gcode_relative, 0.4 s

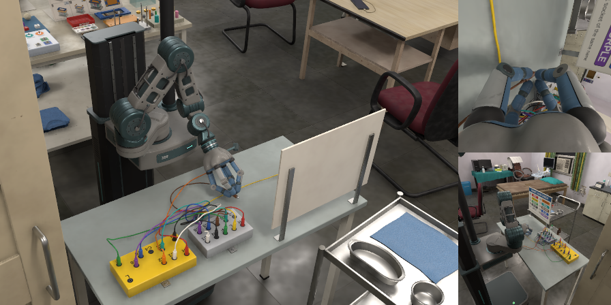R 451 81 49, 77 1 -64, 47 -70 55, 13, tips 0 -19 157, 14 0 156, 0 14 156, -18 0 157. Base. Camera 1520 -892 1289, -60 53 -60, 63 77 5

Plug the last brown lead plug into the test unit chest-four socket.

G91 G1 X0.9 Y-2.0 Z7.0 A0.0 B0.0 C-1.0 S11.9
